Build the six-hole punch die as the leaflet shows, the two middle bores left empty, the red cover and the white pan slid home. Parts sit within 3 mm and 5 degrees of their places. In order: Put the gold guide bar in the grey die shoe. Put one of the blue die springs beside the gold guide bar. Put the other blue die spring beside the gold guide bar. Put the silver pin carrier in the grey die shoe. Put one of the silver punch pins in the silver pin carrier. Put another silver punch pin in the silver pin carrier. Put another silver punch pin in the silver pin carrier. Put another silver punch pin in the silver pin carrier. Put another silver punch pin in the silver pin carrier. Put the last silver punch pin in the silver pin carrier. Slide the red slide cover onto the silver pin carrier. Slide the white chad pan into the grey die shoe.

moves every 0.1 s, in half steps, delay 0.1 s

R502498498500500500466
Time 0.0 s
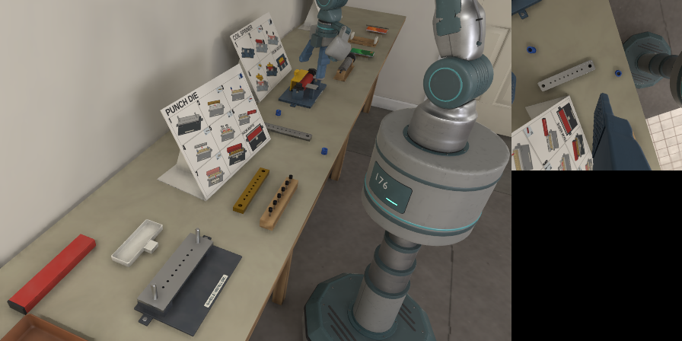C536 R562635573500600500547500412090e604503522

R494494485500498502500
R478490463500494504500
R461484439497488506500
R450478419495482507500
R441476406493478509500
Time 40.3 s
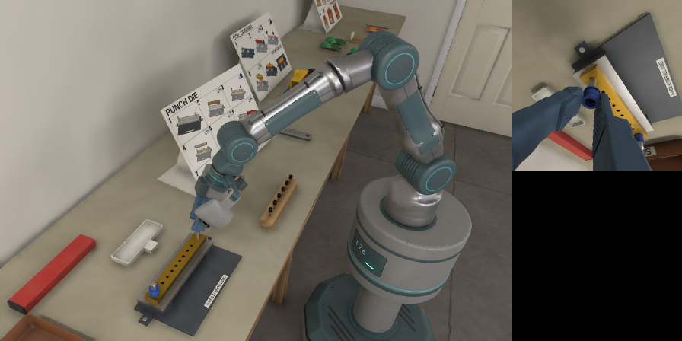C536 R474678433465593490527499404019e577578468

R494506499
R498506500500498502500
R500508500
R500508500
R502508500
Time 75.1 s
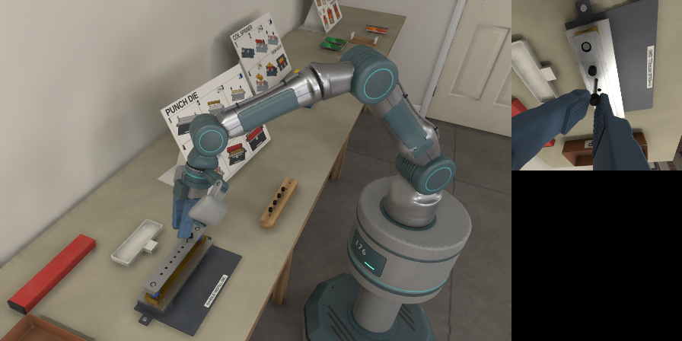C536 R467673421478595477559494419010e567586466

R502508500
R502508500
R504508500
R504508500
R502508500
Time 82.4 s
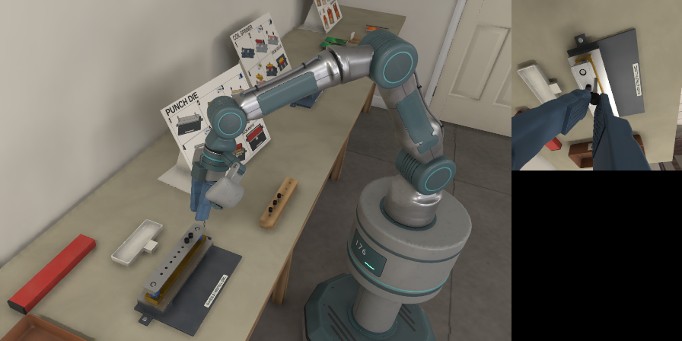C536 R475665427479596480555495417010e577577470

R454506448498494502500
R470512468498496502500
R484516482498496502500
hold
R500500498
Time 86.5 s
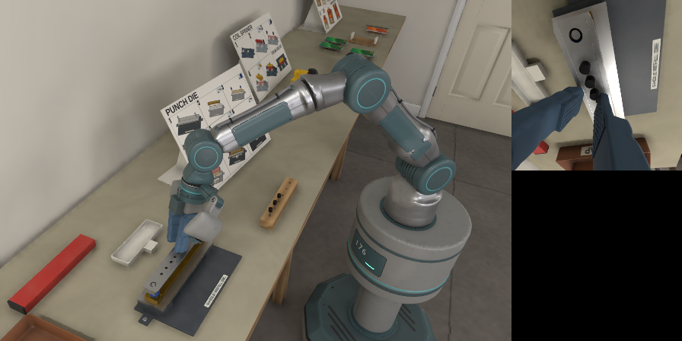C536 R465680416479595476559493420019e564590463

R522458517500504500500
R545468542500506500500
R566490567500510500500
R581502581500516500500
R586506583502518500500
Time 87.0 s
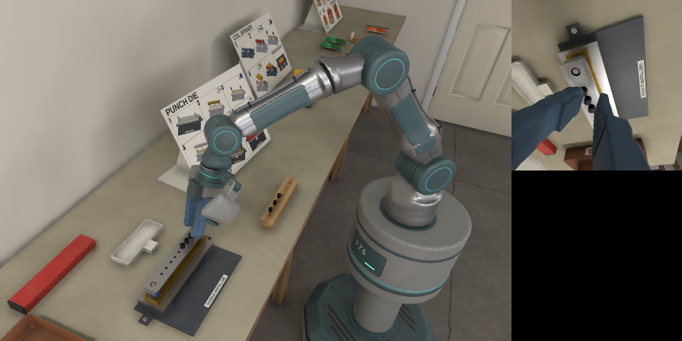C536 R477675427477595478554493416019e573581468

R586508585502520500500
R586510585502520498500
R586510585502522498500
R586510585502522498500
R586508585502520498500
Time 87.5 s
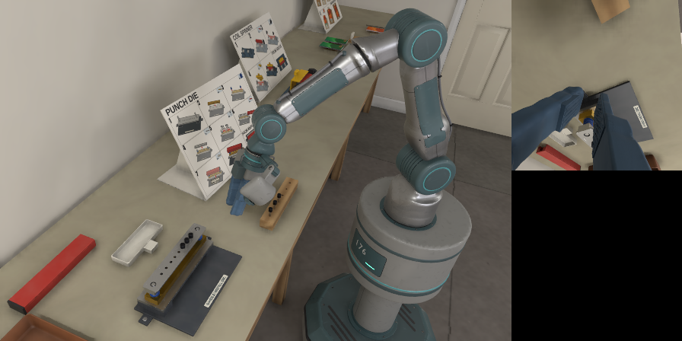C536 R500678450473595483536494407019e593568478

R584508583502520498500
R575508574502516498500
R567508565502512498500
R554506553502510498500
R543504544502508498500
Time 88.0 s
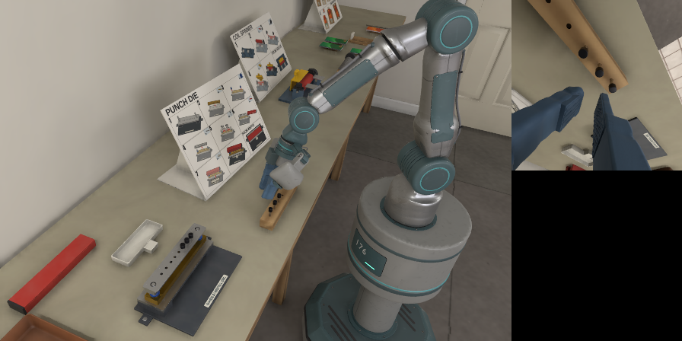C536 R520681470471595487522494403019e611562485

R533502530
R522500521
R513500512502502500500
hold
hold
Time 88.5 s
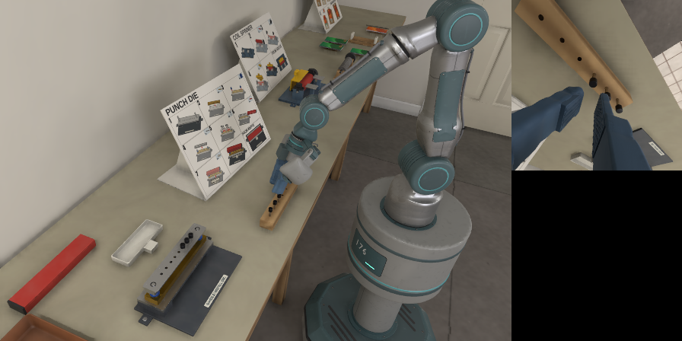C536 R526682476471595489519495402019e617561487

hold
R502520500
R502540502
R501540506
R501526506
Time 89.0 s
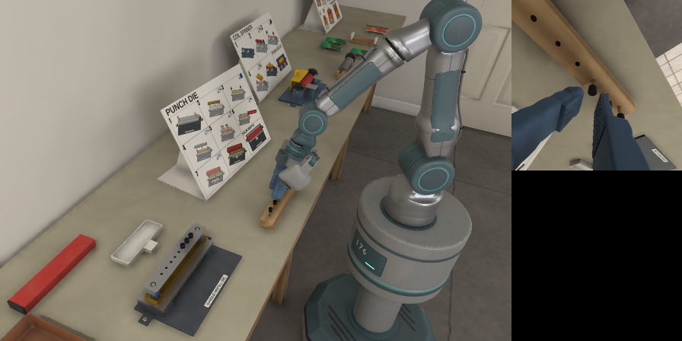C536 R526688476471595490519495402019e614561487

R503512504500500500500
hold
R502498500
R502498500500500500481
hold
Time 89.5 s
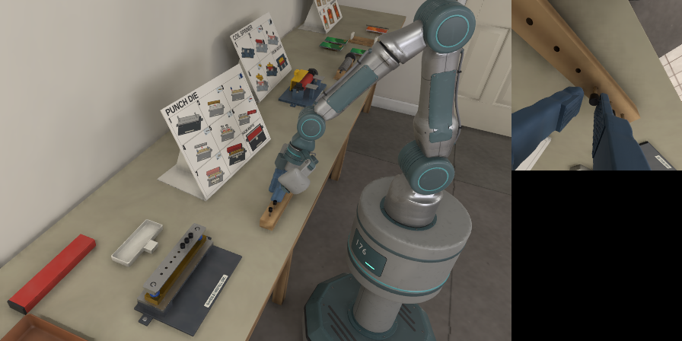C536 R526691477472595489519495402019e611562487

hold
hold
hold
hold
R502476500
R500454498
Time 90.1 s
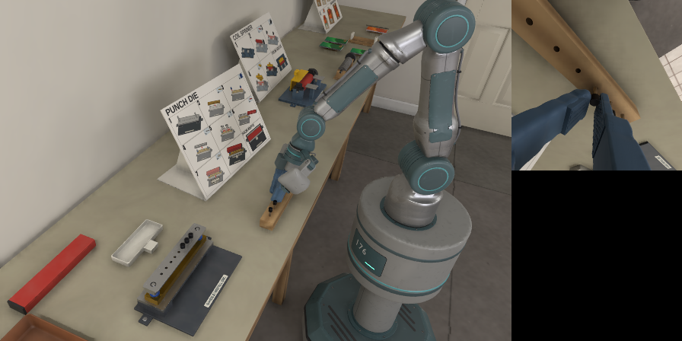C536 R526690477472595489519495402010e610562487

R497434494500498500500
R488424484500494500500
R466422462500490500500
R445432437500490500500
R428454418500486500500
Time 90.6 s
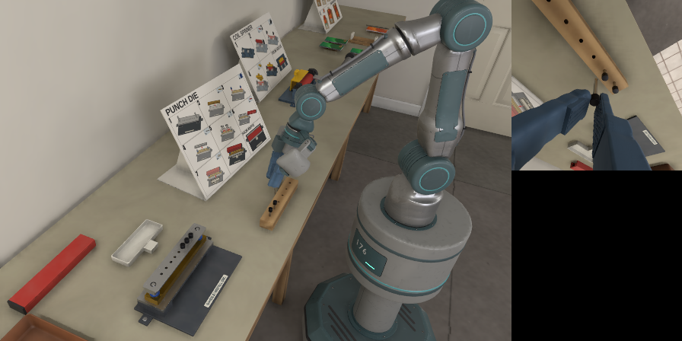C536 R521672472472595488523495403010e619561486

R421474410498484500500
R419488407498484500500
R419492407498482502500
R419494407498482502500
R419496407498482502500
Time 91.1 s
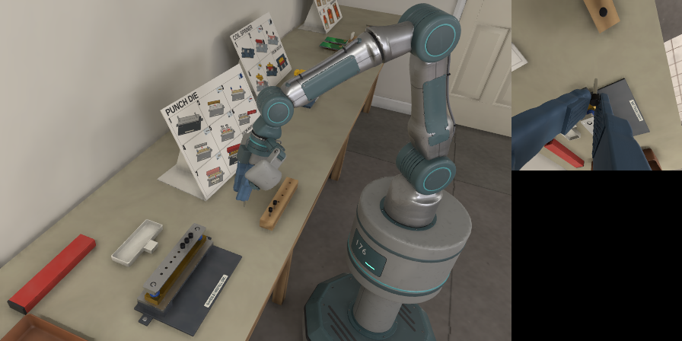C536 R499667447475596485538495407010e600565480

R419498407498482502500
R419496407498482502500
R419496409498484502500
R420496411498486502500
R428496418498488504500
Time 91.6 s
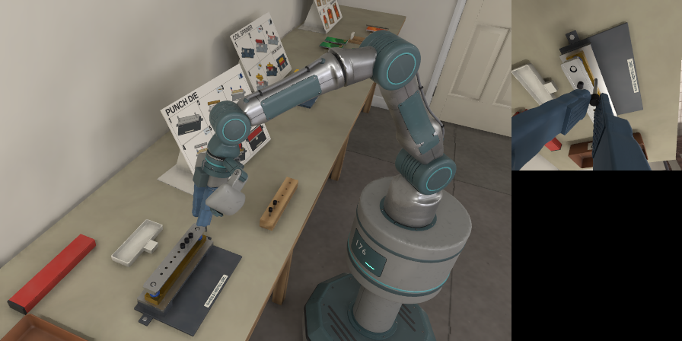C536 R476666422478596481551495414010e578577468

R438498428498488504500
R449500443498492502500
R459506457498494502500
R475512473
R488514484
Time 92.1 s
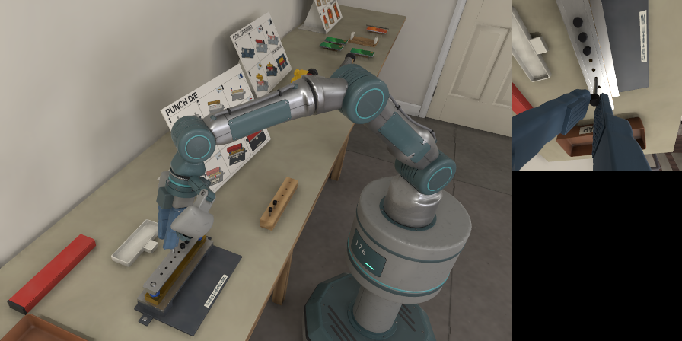C536 R461667406479595479558495419010e562593458

hold
hold
hold
hold
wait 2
R502498502
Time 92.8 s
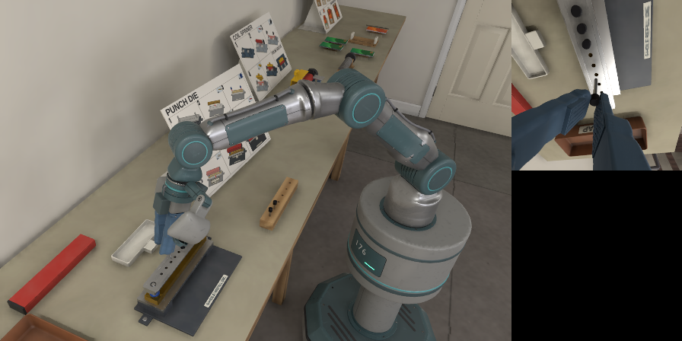C536 R460668405479595478558495419010e560596456

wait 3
R502500500
R504504502498500500500
R504508502
R502506502496500500500
R502508500
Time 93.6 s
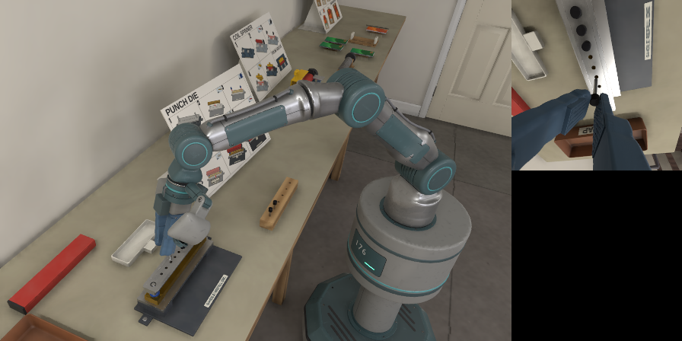C536 R460670405479595477558494419010e560596457

R504508502
R504508500
R502506500
R502508500
R502508500
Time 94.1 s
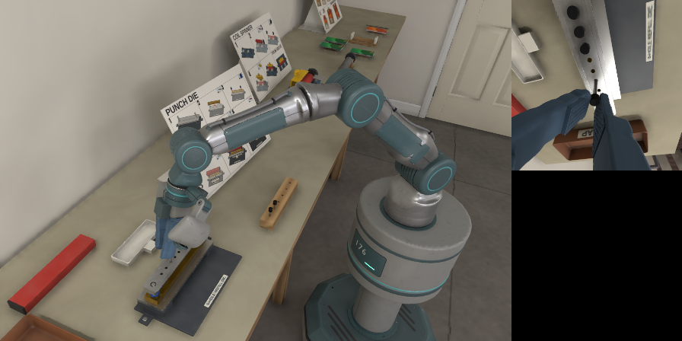C536 R460673405479595476558493419010e560596457

R504508500
R504508500
R502508500
R502508500
R502508500
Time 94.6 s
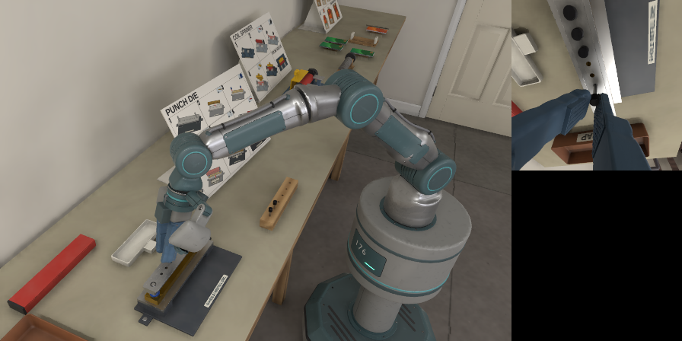C536 R460676405479595476558493419010e559596457

R502506500
R502508502
R502508502
R502508500
R504508500
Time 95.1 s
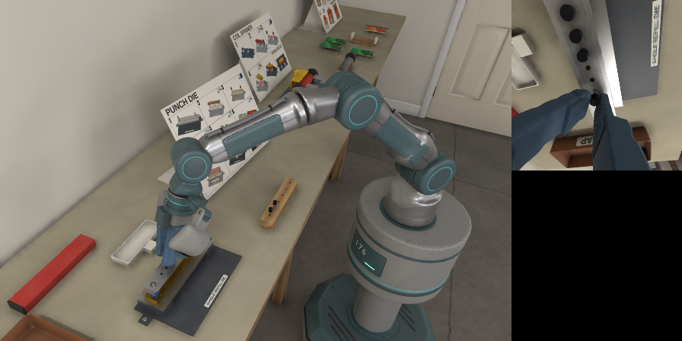C536 R460679405479595476558493419010e559597457

R504506500
hold
hold
R502500500500498500510
R502500500500498500509
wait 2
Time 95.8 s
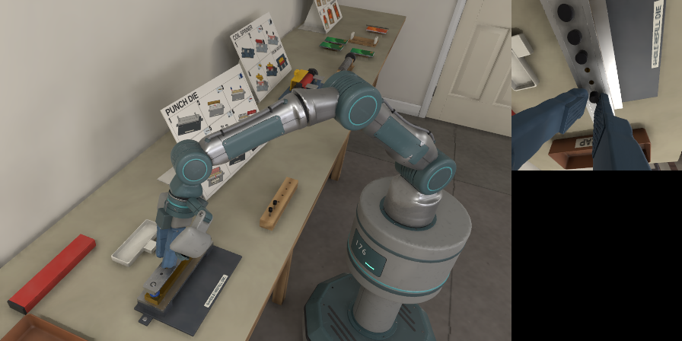C536 R460680405479595476559493420019e559597457

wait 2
R502496498
R506492499
R511474505500502500500
R522458519
R547466546500506500500
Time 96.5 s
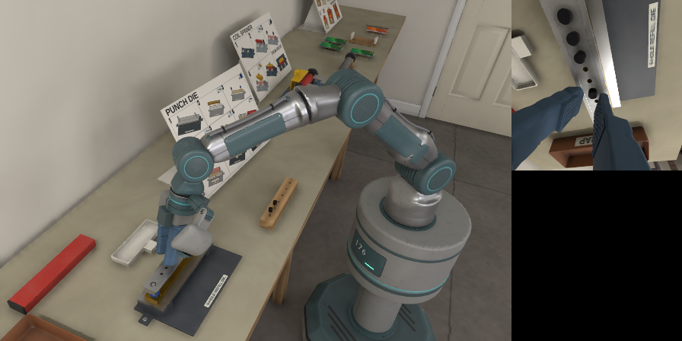C536 R462677406479595476558493419019e560596457

R570490571500512500500
R582502585502516500500
R586506589502518500500
R588508589502518500500
R590510590502520498500
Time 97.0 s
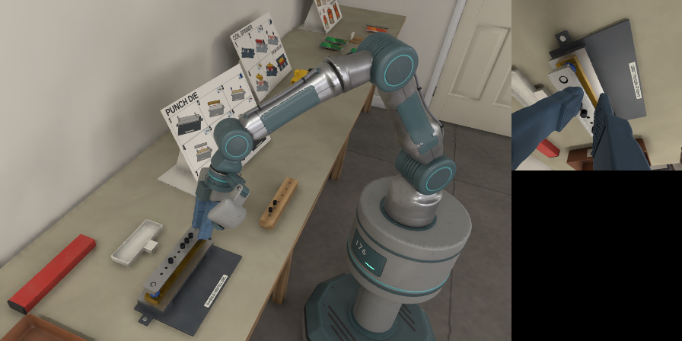C536 R481676426475595479548493412019e577578467

R587510591502522498500
R588508589502522498500
R588508589502520498500
R584508587502518498500
R577508580502516498500
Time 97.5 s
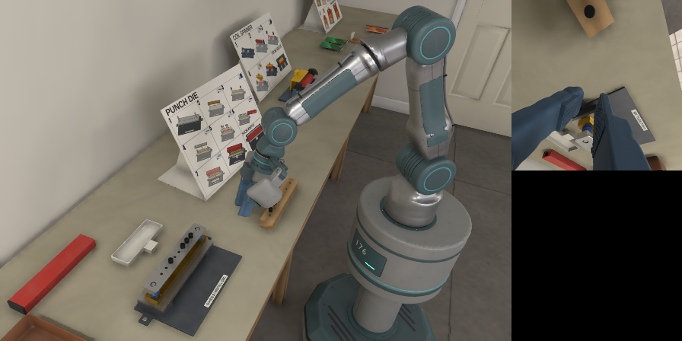C536 R505679450472595485530494405019e597566478

R570508571502514498500
R557506558502510498500
R545504546502506498500
R532502534502504498500
R523500523
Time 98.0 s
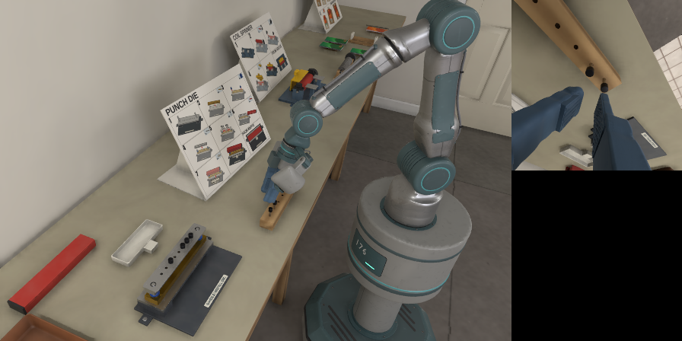C536 R521681467471595488520494402019e612562484

R511498509502502500500
hold
R502498500
hold
R502502502
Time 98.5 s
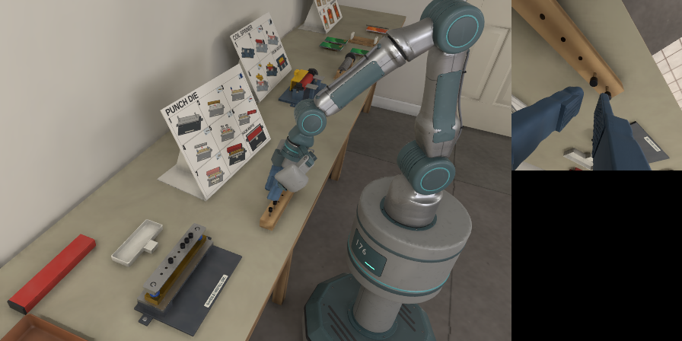C536 R522682469471595489519495402019e614561485

R502520502
R504540502
R503540504
R501528506
R501512504
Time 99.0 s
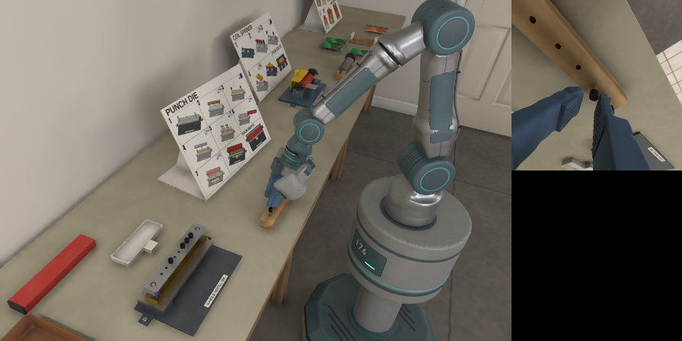C536 R522689469471595489519495402019e609562485

hold
hold
R502498500500500500481
hold
hold
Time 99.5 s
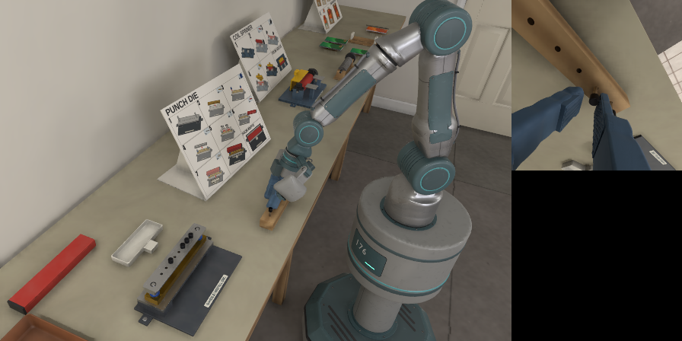C536 R523691470471595489519495402013e608563485

hold
R502496500
hold
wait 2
R502478500
R500454500
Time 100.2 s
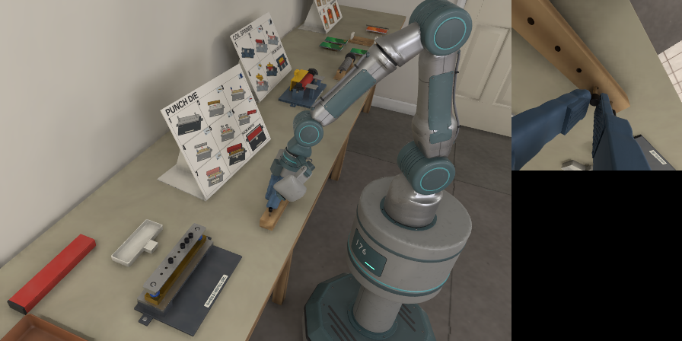C536 R523690470471595489519495402010e608563485

R499434496500498500500
R492426487500494500500
R468424464500492500500
R445432441500490498500
R431452423500486498500
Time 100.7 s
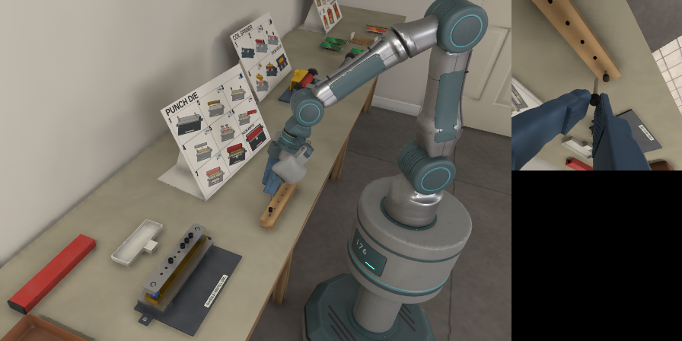C536 R518672465472595488524495403010e616561485

R424472414500484500500
R420486411498482502500
R420494411498482502500
R420496411498482502500
R421496410498482502500
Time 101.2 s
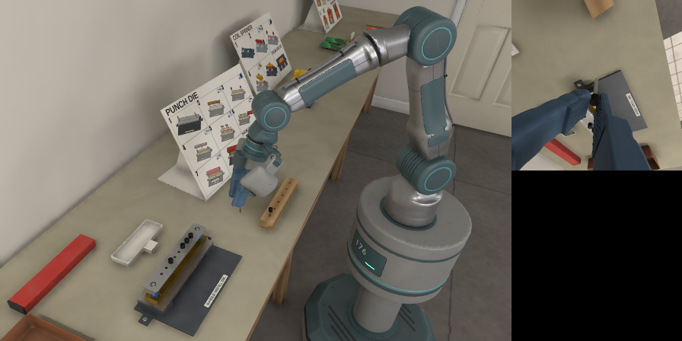C536 R496667441475596485538496408010e597566477

R419496409498482502500
R419496409498482502500
R420496411498484502500
R424496416498486504500
R431496425498488504500
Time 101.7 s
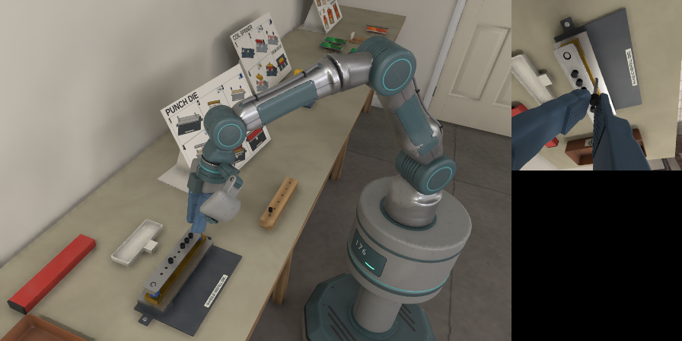C536 R474666417478596481552495415010e575580465

R440496434498490502500
R450500445498492502500
R461506457
R477510473500498502500
R490514487500498502500
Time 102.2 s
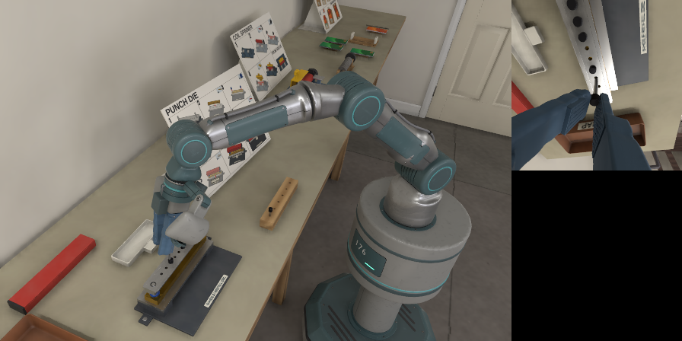C536 R459666402479595479558495419010e560597455

R497508496
hold
hold
hold
R502502502498500500500
R504506502498500502500
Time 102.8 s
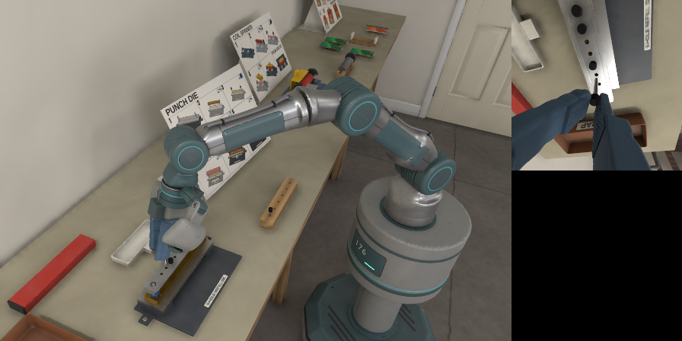C536 R458668400478595478559495419010e558599454

R504508502498500502500
R504508500498500502500
R502510502
R502508502
R502508500
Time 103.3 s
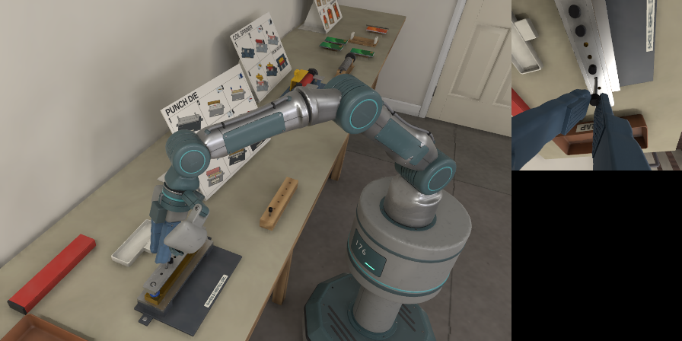C536 R458671401477595477559494419010e559598455

R502508500
R502508500
R502508500
R502508500
R504508500
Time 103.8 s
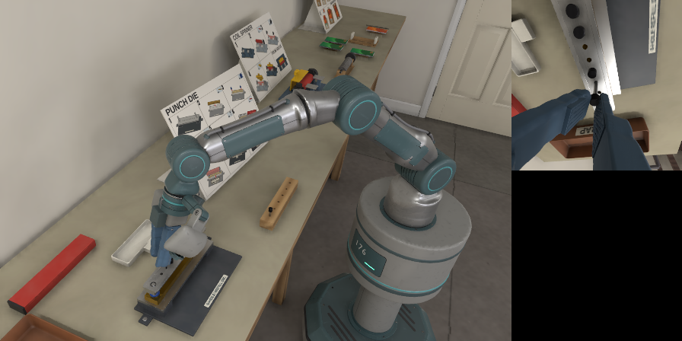C536 R458674401477595477559494419010e558599454

R504508500
R502506500
R502508500
R502508502
R502508502
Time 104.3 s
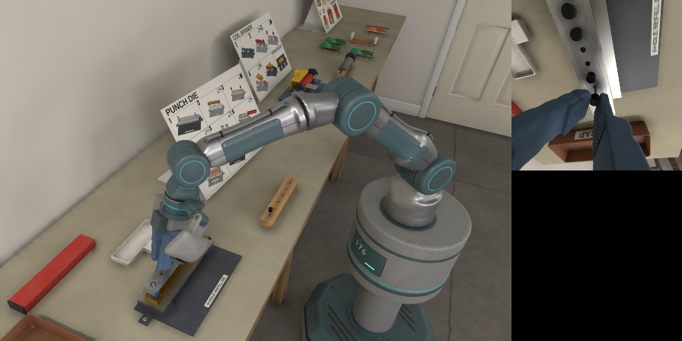C536 R458677401477595477559494419010e558599454

R502508500
R504508500
R504508500
hold
hold
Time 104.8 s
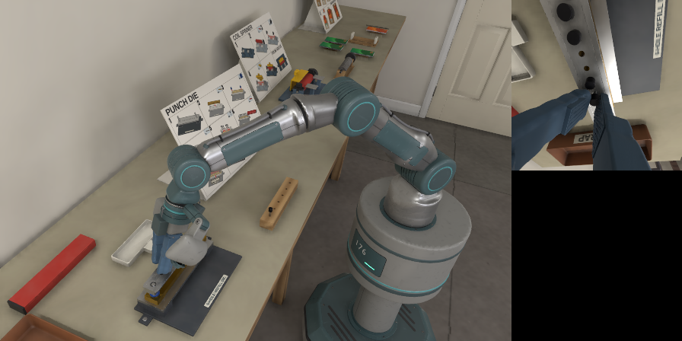C536 R458680401477595477559494419010e558600454

R502500500500500500510
R502500500498500500509
hold
R502500500500500500500
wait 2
R504498499
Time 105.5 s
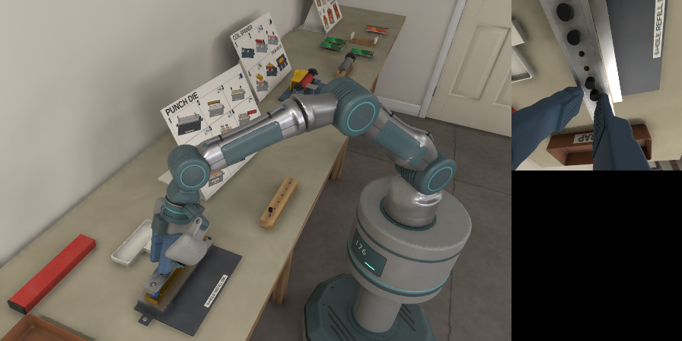C536 R458680401477595476559494419019e558600454

R506492499
R512474503
R520458517500502500500
R545468544500508500500
R566490567500512500500
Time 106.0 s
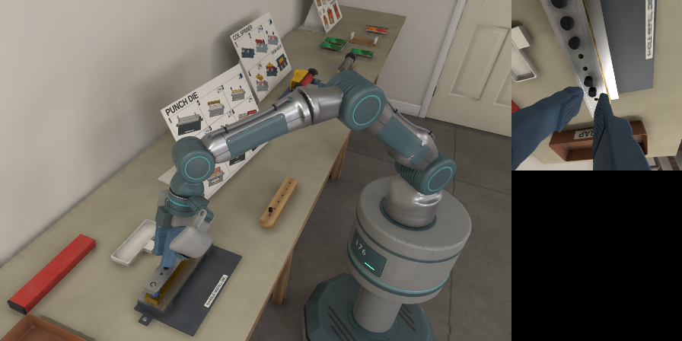C536 R462675403477594477558494419019e560596455

R581502581500514500500
R584506587500516500500
R586508587502520498500
R588510586502522498500
R586510585502522498500
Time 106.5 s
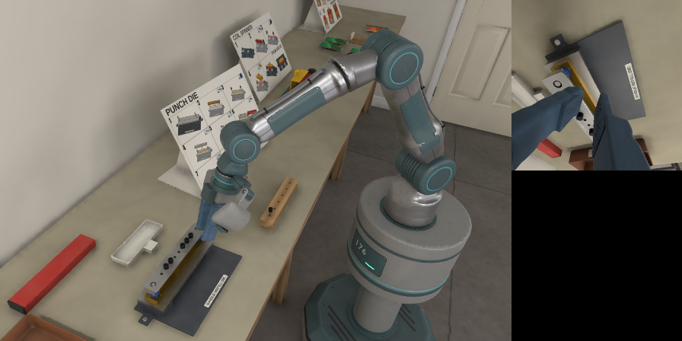C536 R484676425473594480544494410019e579577467

R586510587502520498500
R586510587502520498500
R584508583502520498500
R575506574502516498500
R565506564502512498500
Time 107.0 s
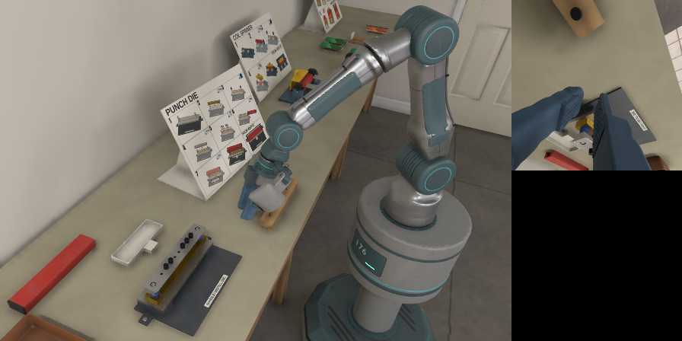C536 R506680448470594486526494404019e598566478

R554506555502510498500
R543504544
R532502532500504498500
R522502521
R511500511502502498500
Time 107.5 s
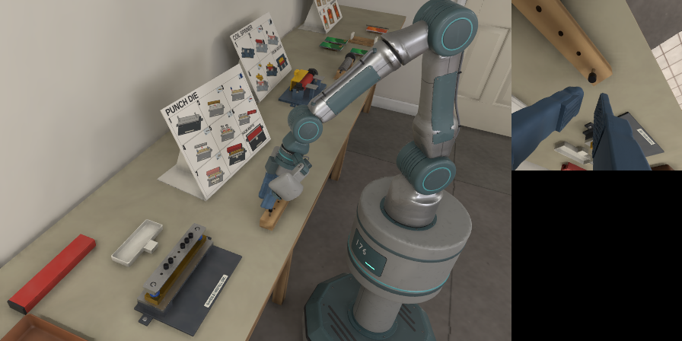C536 R518682460470595488520494402019e610562483

hold
hold
R504520500
R504540500
R502542502
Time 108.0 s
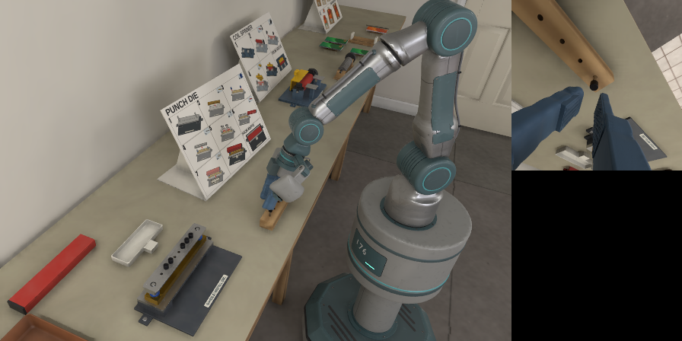C536 R519685461471595489519495402019e609562483

R501528504
R501512504
hold
hold
R502496500500500500481
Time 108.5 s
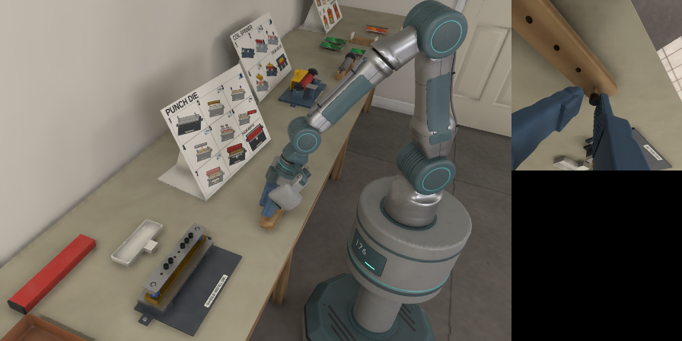C536 R519691462471595489519495402019e604564482

hold
R502498500
hold
hold
hold
R502484500
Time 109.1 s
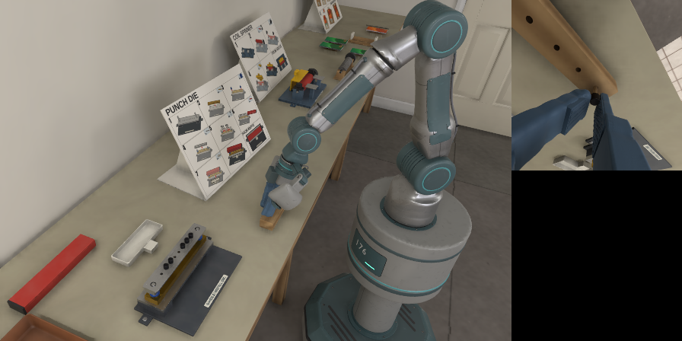C536 R519690462471595489519495402010e604564482

R502470500
R502464500
R498464498
R489464489500498500500
R479468475500496500500
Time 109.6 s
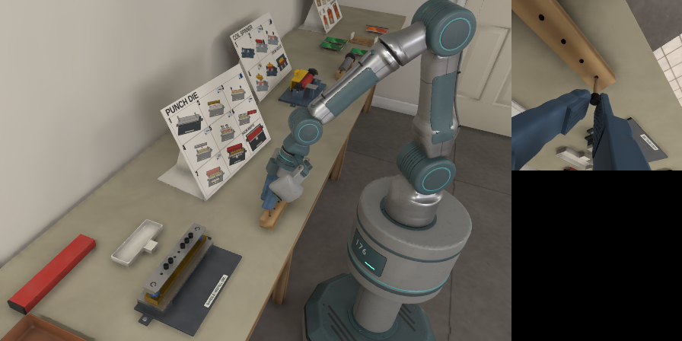C536 R518683461471595489520495402010e609562483

R457472454500492500500
R438474434500488500500
R424476418500486500500
R417476409498484502500
R415478407498480502500
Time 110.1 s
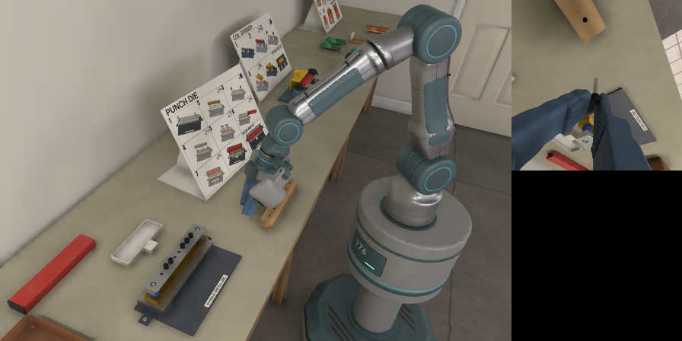C536 R503676445473595487529496404010e600565478

R415478407498478502500
R413476407498480502500
R413476407498480502500
R413478407498480502500
R414478411498480502500
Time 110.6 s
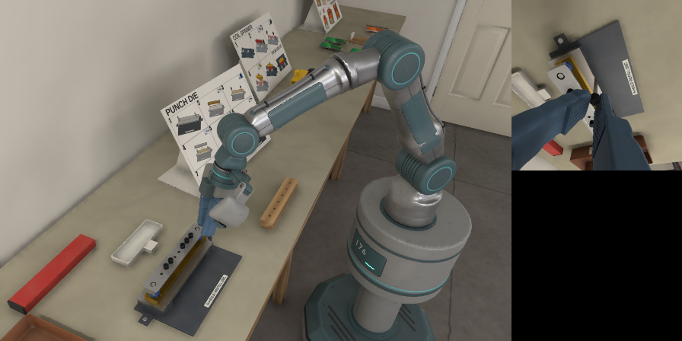C536 R479670420476595482547495412010e579577467

R422480418498484502500
R430482427498488502500
R443488439498490504500
R456494452498492502500
R471504470500496502500
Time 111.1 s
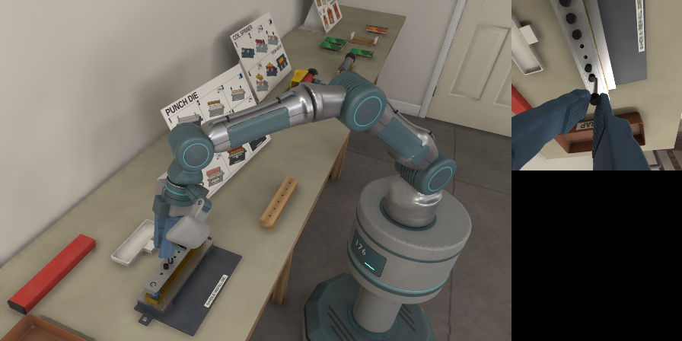C536 R460667399478595478558495418010e561596454

R484512484500498502500
R495506493
hold
hold
hold
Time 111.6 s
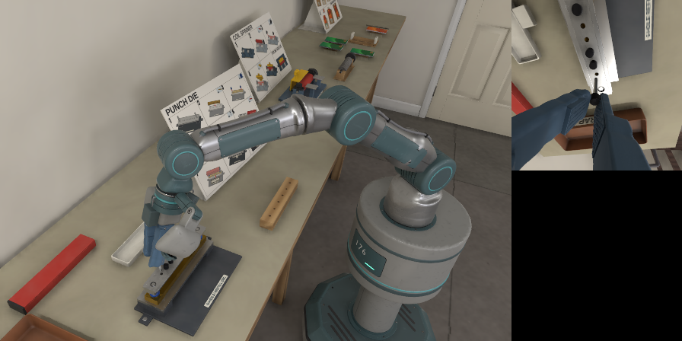C536 R456668396478595478559495419010e556604451

hold
R502502500498500500500
R504506502
R504510502498500498500
R504508502
R502510502498500500500
